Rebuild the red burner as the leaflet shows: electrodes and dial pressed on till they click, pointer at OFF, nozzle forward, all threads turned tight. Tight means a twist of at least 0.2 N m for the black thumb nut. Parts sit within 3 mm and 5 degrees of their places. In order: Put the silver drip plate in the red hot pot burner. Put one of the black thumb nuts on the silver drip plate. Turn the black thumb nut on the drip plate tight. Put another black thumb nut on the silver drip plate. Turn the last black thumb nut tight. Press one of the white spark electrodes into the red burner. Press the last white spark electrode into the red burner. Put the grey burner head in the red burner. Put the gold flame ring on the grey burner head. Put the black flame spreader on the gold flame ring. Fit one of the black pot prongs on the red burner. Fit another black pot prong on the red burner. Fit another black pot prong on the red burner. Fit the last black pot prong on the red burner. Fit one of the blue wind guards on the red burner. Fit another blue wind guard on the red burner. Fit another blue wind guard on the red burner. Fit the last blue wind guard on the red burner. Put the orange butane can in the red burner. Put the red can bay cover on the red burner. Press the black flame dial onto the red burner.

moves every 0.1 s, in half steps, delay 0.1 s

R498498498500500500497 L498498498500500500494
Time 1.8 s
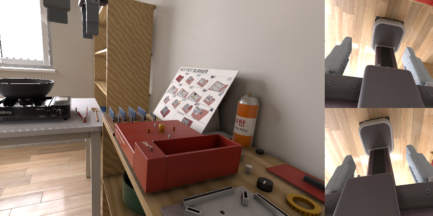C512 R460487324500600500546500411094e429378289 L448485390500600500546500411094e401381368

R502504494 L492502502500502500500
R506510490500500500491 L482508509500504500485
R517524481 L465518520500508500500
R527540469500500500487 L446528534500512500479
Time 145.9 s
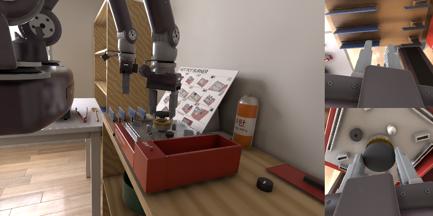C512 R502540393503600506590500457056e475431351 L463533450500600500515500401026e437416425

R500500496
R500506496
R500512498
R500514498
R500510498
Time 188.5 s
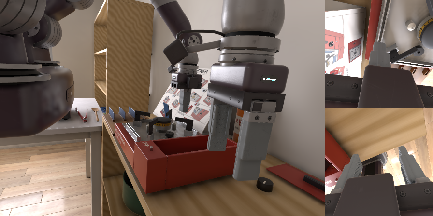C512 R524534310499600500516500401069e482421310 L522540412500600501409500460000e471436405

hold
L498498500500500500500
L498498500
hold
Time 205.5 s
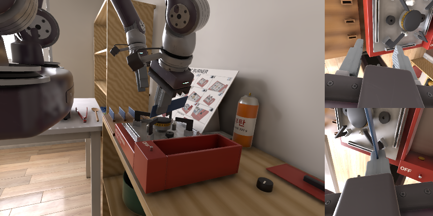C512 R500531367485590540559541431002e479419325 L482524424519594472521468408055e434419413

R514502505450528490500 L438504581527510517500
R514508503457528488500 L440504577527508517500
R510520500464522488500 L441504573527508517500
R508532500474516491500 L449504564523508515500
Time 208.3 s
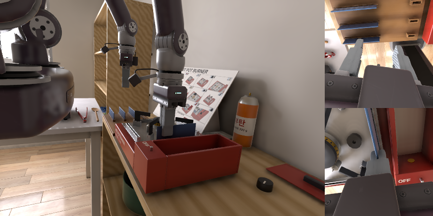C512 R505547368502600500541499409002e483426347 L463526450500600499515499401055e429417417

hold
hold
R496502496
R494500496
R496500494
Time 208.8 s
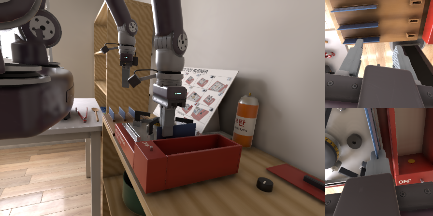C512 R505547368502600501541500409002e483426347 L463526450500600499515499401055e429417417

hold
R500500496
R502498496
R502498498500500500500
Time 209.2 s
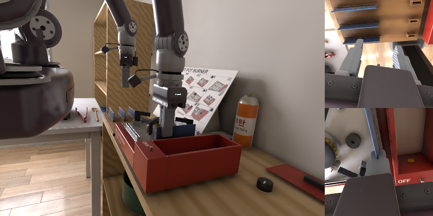C512 R505547367501600500541500409002e484426347 L463526450500600499515499401055e429417417

R502498500
R500498502
hold
R498498502
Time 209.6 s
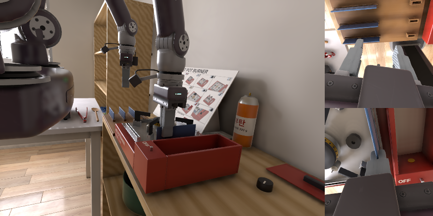C512 R505547368500600500541499409002e484427347 L463526450500600499515499401055e429417417

R496498500
R496498498
R496498496
R498500496
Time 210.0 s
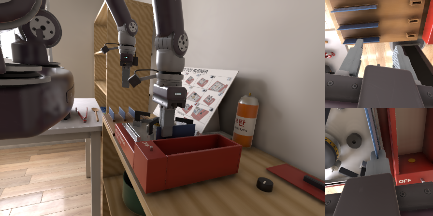C512 R504547368501600500541500409002e484426347 L463526450500600499515499401055e429417417

R500502496
R500504498
hold
R500500498
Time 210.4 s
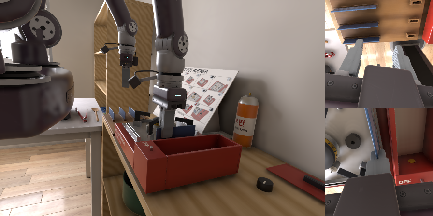C512 R505548368501600500541500409002e484427348 L463526450500600499515499401055e429417417

R500500498
hold
hold
R498502498
R498504498
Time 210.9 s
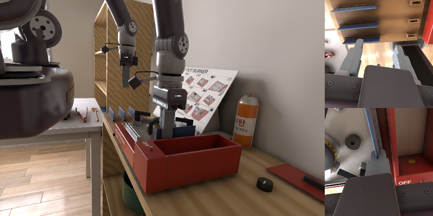C512 R505548368501600500541500409002e484427348 L463526450500600499515499401055e429417417

R500506500
R500506500
R498504498
hold
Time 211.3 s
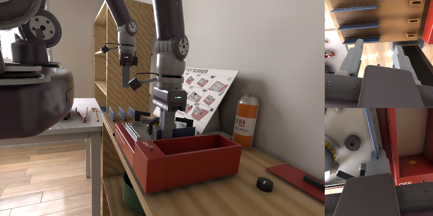C512 R505549368500600500541500409002e485428348 L463526450500600499515499401055e429417417

hold
R498504498500500498512 L498490498500496500500
L496484498500488500496
R498494498 L492492500502470500500
R500474498 L488508501502452500496
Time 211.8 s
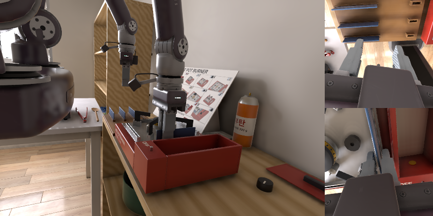C512 R505550368501600499541499409014e485428349 L463524450500600499519499402051e429416416

R500454494 L482524501500432500500
R503444486500502500500 L476536501500418502496
R514456457500506500500 L476542501500414502500
R526474423500510502500 L476542501500412500496
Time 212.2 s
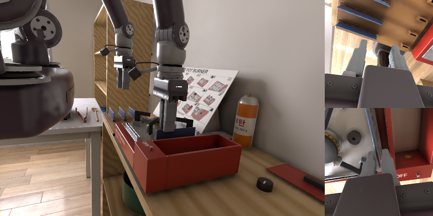C512 R505541366501600500541499409014e481422344 L459529451500600499563500422043e429418419

R533484401500514502500 L478540501502410500500
R535488391498514500500 L478540501502412500496
R535488387498514500500 L476540501502414500500
R535488389498514500500 L476538501502416500496
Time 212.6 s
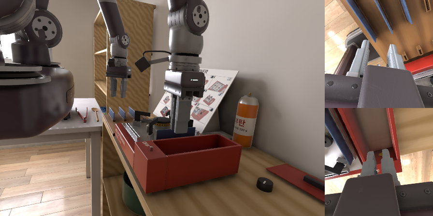C512 R512537347500600501533500405014e483418331 L454539451500600499598500479035e431422424

R535488389498514500500 L480536501500428500500
R535488389498514500500 L486534501500446500496
R533488401496514500500 L490530500502468500500
R528490415496512500500 L494524498502484500496
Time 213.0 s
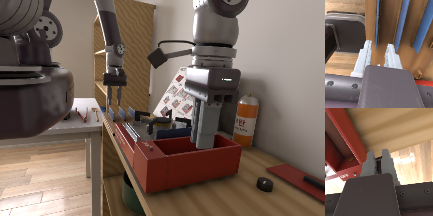C512 R519535324500600501522501403014e486416317 L450548452500600499594500533027e432427429

R517494439496508500500 L496514498
R510496462498504500500
R503498482498502500500 L498498500500500500500
hold
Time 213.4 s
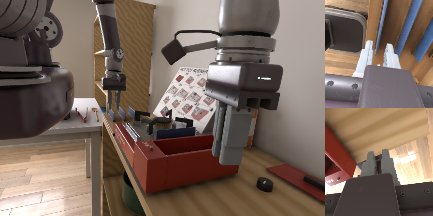C512 R524533311499600501516501401014e488417310 L450551452500600500592500540023e433430431

hold
hold
hold
L498512498
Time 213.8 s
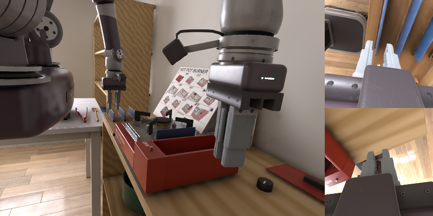C512 R524533310499600500516500401014e488417310 L450551452500600499592500540023e434430431

L496524496500498500500
L496532498
L498534498
L498526498
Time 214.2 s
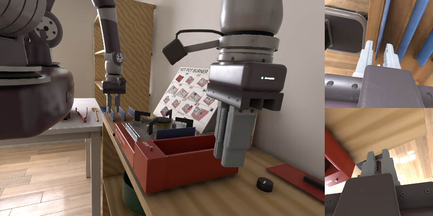C512 R524533310499600500516500401014e488417310 L449556452500600499591501541023e435433433

L498512500502500500477
L498504500
L498500498
hold
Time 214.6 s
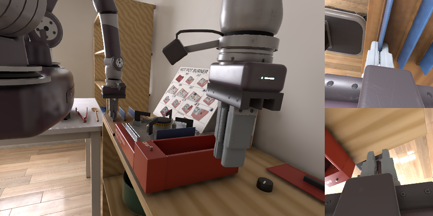C512 R524533310499600500516500401014e488417310 L449560452499600500591501541002e437436435

L498498498
L498488498
L498476498
L500462498
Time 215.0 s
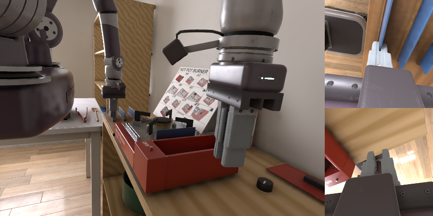C512 R524533310499600500516500401014e488417310 L449559452499600500591500541002e436435434

L502454498498504500500
L509452488498512500500
L519456479500524500500
L536466460500546500500
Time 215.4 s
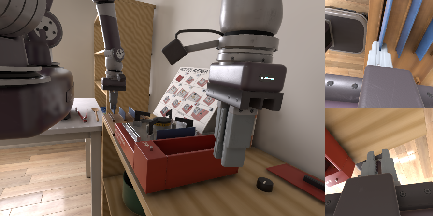C512 R524533310499600500516500401014e488417310 L450550450500600500593500537002e434429429

L551474442498566500500
L561478433498580498500
L567480427498586498500
L570482423498588498500
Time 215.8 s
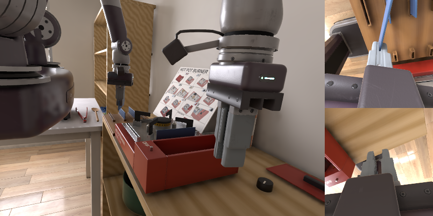C512 R524533310499600500516500401014e488417310 L461544439499600501600501492002e437424419

L570482423498588498500
L568482423496586500500
L565484427496584500500
L555496438498570498500
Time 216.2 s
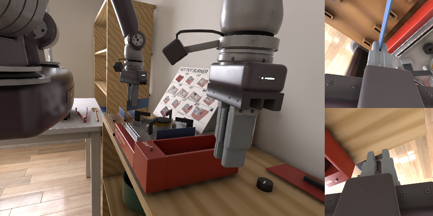C512 R524533310499600500516500401014e488417310 L476540423499600501574501432002e443423409

L540508454498554498500
L521518475498530498500
L506522492498510498500
L500516500
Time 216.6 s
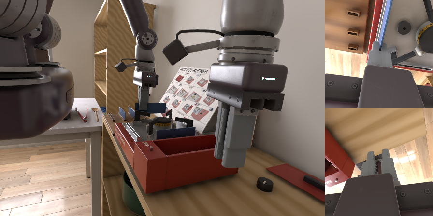C512 R524533310499600500516500401014e488417310 L485541412499600500541501409002e449425404

hold
hold
hold
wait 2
L498498502
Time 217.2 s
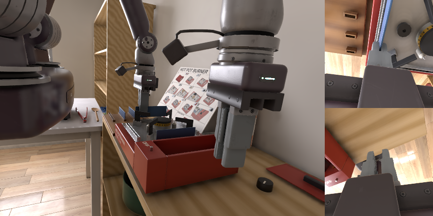C512 R524533310499600500516500401014e488417310 L486543412500600500540500408002e450426405

hold
L498498502
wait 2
L498504498
L498508498
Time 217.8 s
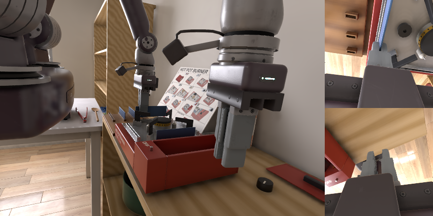C512 R524533310499600500516500401014e488417310 L486543413500600500540500408002e450426405

L498508500
L498506500
L498504502
L498504502
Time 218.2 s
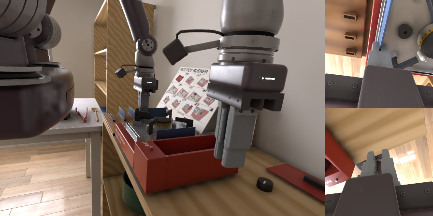C512 R524533310499600500516500401014e488417310 L486545412500600500540500409002e451428405

L498506500
L498510500
hold
hold
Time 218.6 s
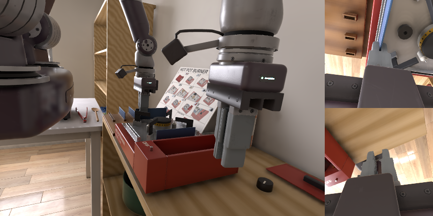C512 R524533310500600500516500401014e488417310 L486545412500600500540500408002e452428405

L496506498
L496502498
L496502496
L498502496
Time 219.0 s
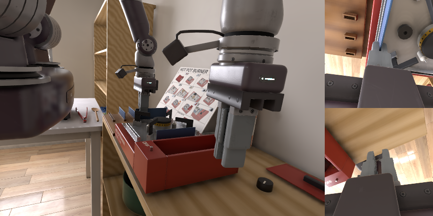C512 R524534310499600500516500401014e488417310 L486545412500600500540500409002e451428405

L500502498
L500498502
hold
R498498500 L498498504
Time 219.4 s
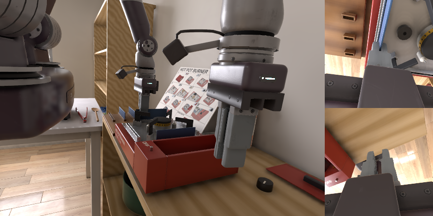C512 R524533310499600500516500401014e488417310 L486546412500600500540500408002e452428405

L496498504
hold
L494498502
L494498500
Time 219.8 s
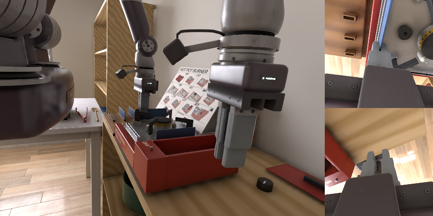C512 R524533310499600500516500401014e488417310 L486546412500600500540500409002e452428405

L494498498
L496498498
L498500498
L498502500
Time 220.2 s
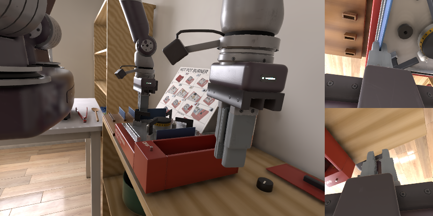C512 R524533310499600500516500401014e488417310 L485546412500600500540500408002e451428405

L498504500
hold
L498502502
L498500502
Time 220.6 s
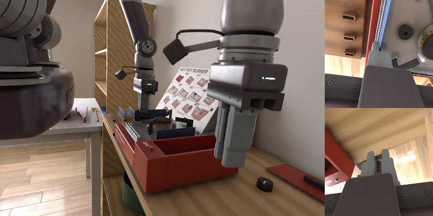C512 R524533310499600500516500401014e488417310 L485546412500600500540500408002e452428405

hold
hold
L498502500
L498506500
L498506500
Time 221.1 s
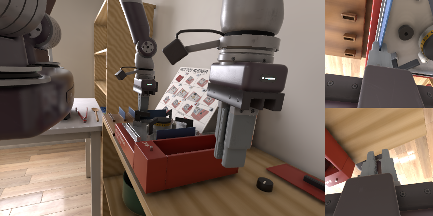C512 R524533310499600500516500401014e488417310 L485547412500600500540500409002e452429405

L498506500
hold
hold
hold
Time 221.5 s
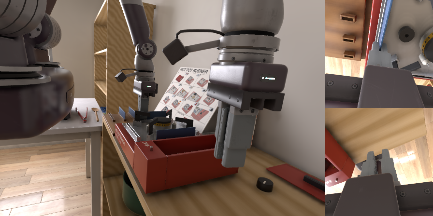C512 R524533310499600500516500401014e488417310 L486548412500600500540500408002e453430405

L498500500500500500512
hold
hold
hold
L498492500
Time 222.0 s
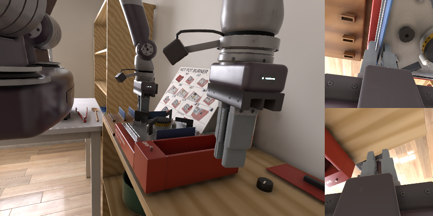C512 R524533310499600500516500401014e488417310 L486548412500600500540500408014e453430405

L498482500
L498466502500498500500
L496450506500494500500
L491456524500478500500
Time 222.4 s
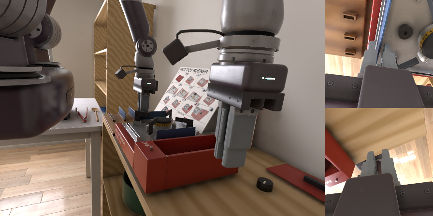C512 R524533310499600500516500401014e488417310 L486544412500600500541500409014e451427405

L484482551500454500500
L479506575500434502503
L474516591500420502500
L470518597500412500500
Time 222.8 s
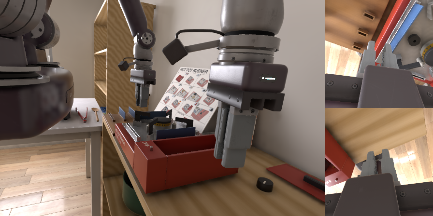C512 R524533310499600500516500401014e488417310 L483540422500600500567500426017e447424410

L470518597502410500500
L468518597502412502504
L470518597502412502500
L472520591502416500500
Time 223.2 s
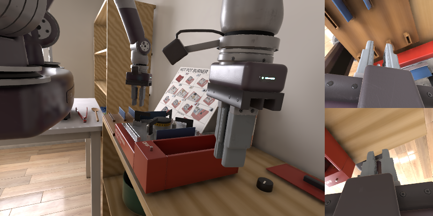C512 R524533310500600500516500401014e488417310 L477544444500600499599500483021e446428423

L476522581504426500500
L481524557504448502500
L489524530502474500500
L496518510502490500500
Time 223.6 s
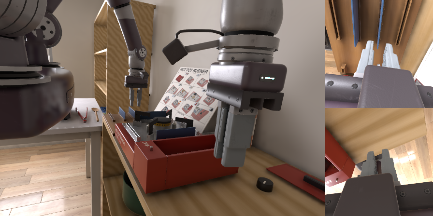C512 R524533310500600500516500401014e488417310 L472549460500600499593501536021e445434433

L498508502
hold
hold
L496510496
